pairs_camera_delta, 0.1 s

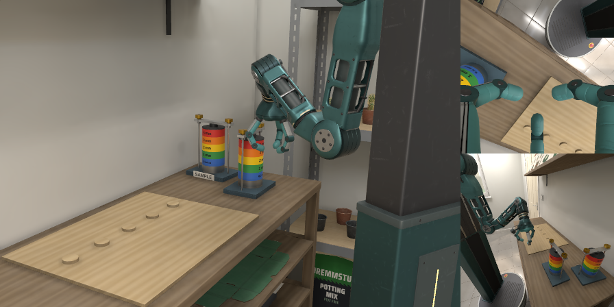R 118 -6 1354, -2 97 25, -41 22 -89, 44, tips 0 -30 136, 26 15 136, -26 15 136. Base. Camera 509, 2 -97 -25

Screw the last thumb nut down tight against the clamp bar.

position x=+11 y=+14 z=-15 rotation rx=-0.2 ry=+0.2 rz=+0.0 grip=+1 thumb thumb_x=+0 thumb_y=+0 thumb_z=+0 index index_x=+0 index_y=+0 index_z=-1 middle middle_x=+0 middle_y=+0 middle_z=+0 | base forward=+0 left=+0 turn_left=+0.0
